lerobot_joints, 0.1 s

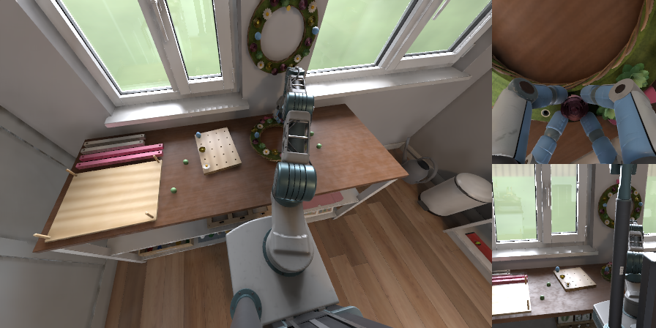R joints 16 4 63 41 0 75 -25, 727 -233 830, 1 -1 -100, 100 9 1, 30, tips 0 -24 157, 25 0 158, 0 25 157, -24 0 158. Torso joints 529. Base. Camera 11 148 1490, 56 -12 -82, -21 -98 0
{"j1.pos": 16.2, "j2.pos": 3.8, "j3.pos": 63.1, "j4.pos": 41.0, "j5.pos": 0.5, "j6.pos": 75.1, "j7.pos": -25.5, "grip.pos": 19, "thumb_x.pos": 0.0, "thumb_y.pos": -24.4, "thumb_z.pos": 156.7, "index_x.pos": 24.8, "index_y.pos": 0.0, "index_z.pos": 158.0, "middle_x.pos": 0.0, "middle_y.pos": 25.1, "middle_z.pos": 157.3, "ring_x.pos": -24.4, "ring_y.pos": 0.0, "ring_z.pos": 158.2, "t1.pos": 529.1, "forward.pos": 0.0, "left.pos": 0.0, "turn_left.pos": 0.0}

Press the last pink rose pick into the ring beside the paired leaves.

{"j1.pos": 15.8, "j2.pos": 3.7, "j3.pos": 59.0, "j4.pos": 43.1, "j5.pos": 0.6, "j6.pos": 77.1, "j7.pos": -25.8, "grip.pos": 27, "thumb_x.pos": 0.0, "thumb_y.pos": -34.8, "thumb_z.pos": 156.6, "index_x.pos": 35.2, "index_y.pos": 0.0, "index_z.pos": 157.5, "middle_x.pos": 0.0, "middle_y.pos": 34.6, "middle_z.pos": 157.2, "ring_x.pos": -35.0, "ring_y.pos": 0.0, "ring_z.pos": 157.7, "t1.pos": 529.3, "forward.pos": 0.0, "left.pos": 0.0, "turn_left.pos": 0.0}
